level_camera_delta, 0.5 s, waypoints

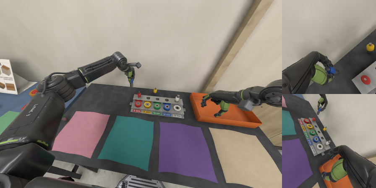R 345 379 287, 0 100 0, -41 0 91, 52, tips 15 13 125, 24 80 126, 6 81 126, -10 40 66, -21 39 59. L -73 408 581, 0 100 0, -27 0 -96, 17, tips 15 -28 124, 24 -61 126, 6 -60 125, -10 -41 57, -22 -41 51. Base. Head 9 43. Camera 1397, 0 69 72, 100 0 0

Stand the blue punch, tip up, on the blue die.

R500500500t500499500i500500500m500500500r500500500l499500500 L576459459499517500485t502480494i498512496m500509496r499498499l500500500 B500500500
